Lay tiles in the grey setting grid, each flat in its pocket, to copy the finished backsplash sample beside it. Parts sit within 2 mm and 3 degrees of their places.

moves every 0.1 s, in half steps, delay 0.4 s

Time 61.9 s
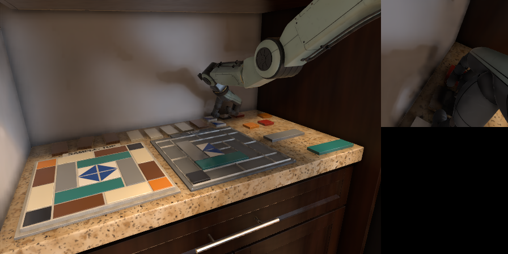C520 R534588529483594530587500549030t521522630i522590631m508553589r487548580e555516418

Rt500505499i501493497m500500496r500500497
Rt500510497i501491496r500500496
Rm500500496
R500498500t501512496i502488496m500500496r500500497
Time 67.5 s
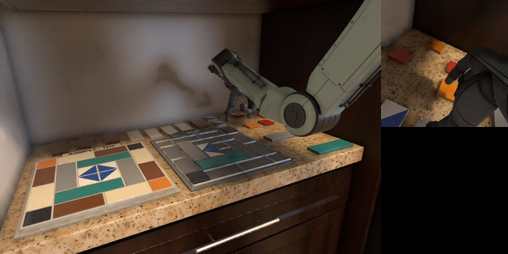C520 R548576496487597523591502541056t521505649i519608650m508552589r487548579e566542393

R564502566498502499500
R555504558498502499500
R543504547498502499500
R531506533500502500500
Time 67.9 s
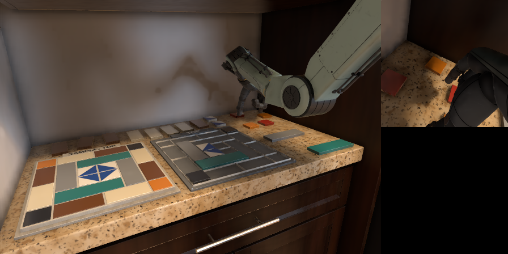C520 R563576512489598519592502539058t519504649i520609650m508552589r487548579e570534406

R518508519
R508506510
R502502504
hold
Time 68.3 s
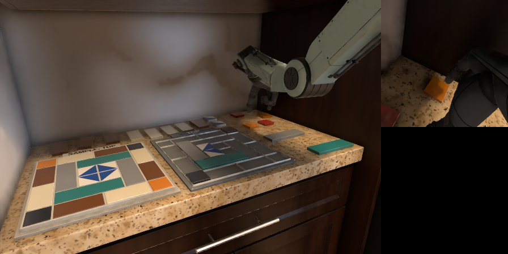C520 R575577524490598517593503537058t519504649i520609650m508552589r487548579e574526416

hold
R497502501500504500500t500498500i500501500
R494506501498508499500t500495500i500505500
R494508501498510499500t500493500i500507500
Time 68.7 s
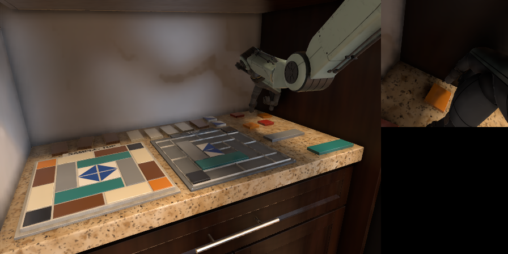C520 R577578526490598518593503537058t519504649i520609650m508552589r487548579e574525416

R496508502501510498500t500495500
R498516503
R500526500
R501520498
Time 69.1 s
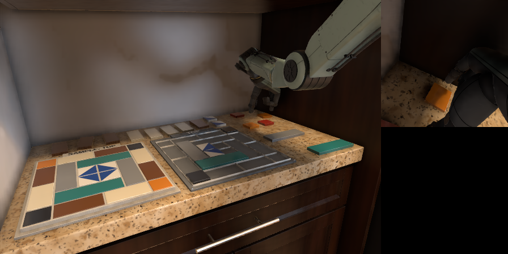C520 R576579526491598517594503533063t519500649i519612650m508552589r487548579e573523418

R500510500
R496502499
R491500496
R484500495
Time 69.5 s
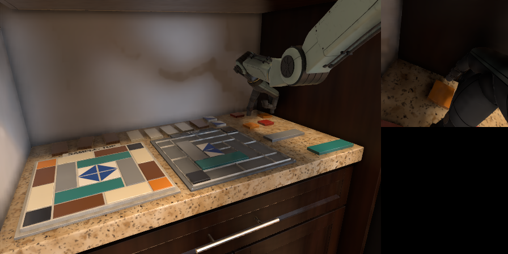C520 R576583526492598518595502530069t519496649i519616650m508552589r487548579e572522419

R478500493
R474500492
R472500491
R472500491
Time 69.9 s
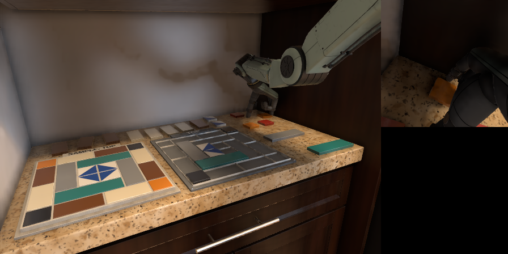C520 R575584526492598518595502530069t519496649i519616650m508552589r487548579e571522419

R477500492
R483500493
R491500496
R496500499
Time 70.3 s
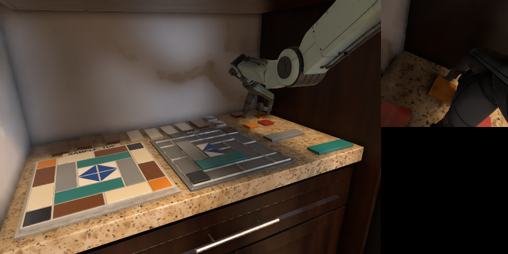C520 R569584524492598518595502530069t519496649i519616650m508552589r487548579e569522418

hold
R502492501
R504486501
R504484501
